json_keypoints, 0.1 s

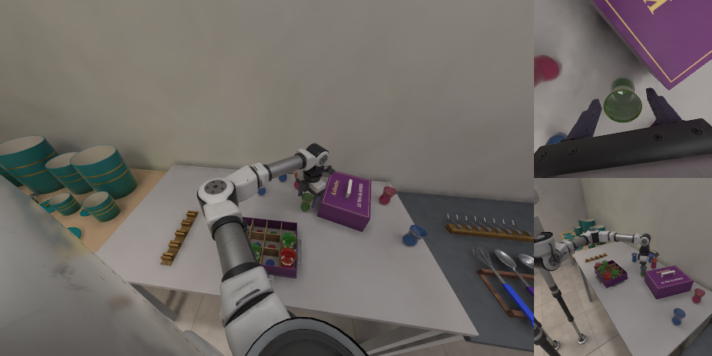R 778 143 68, 0 0 -100, -44 -90 0, 72. Base. Camera 244 41 633, 66 37 -65, 49 -87 0
{"arm": {"points": [778.4, 143.8, 188.5, 798.5, 184.8, 68.3, 757.8, 102.0, 68.7]}, "base": [0.0, 0.0, 0.000]}

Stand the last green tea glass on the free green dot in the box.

{"arm": {"points": [778.4, 143.9, 188.2, 792.2, 171.9, 68.0, 764.2, 115.1, 68.3]}}
